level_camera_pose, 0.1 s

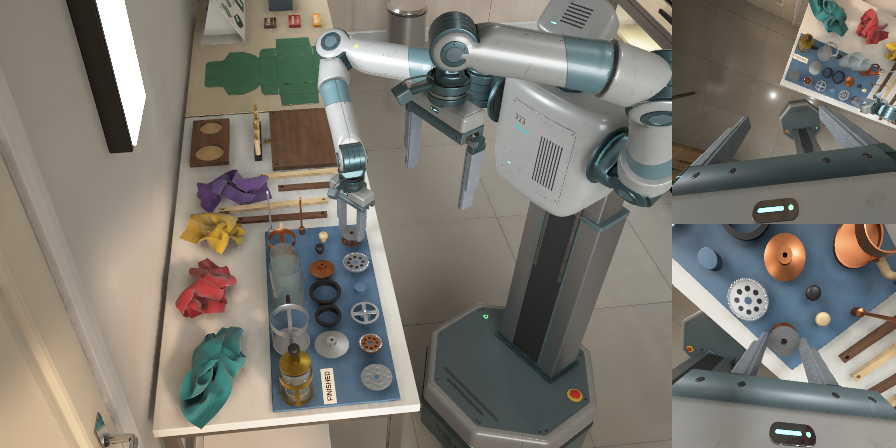R 32 1317 1439, 0 100 0, -71 0 71, 59. L 169 730 925, 0 100 0, -57 0 82, 128. Base. Camera 1377, -1 67 74, 100 1 0
R508829610500600500429500571059 L542682481500600500443500582128 B500500500

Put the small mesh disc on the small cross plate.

R508832610500600500429500570056
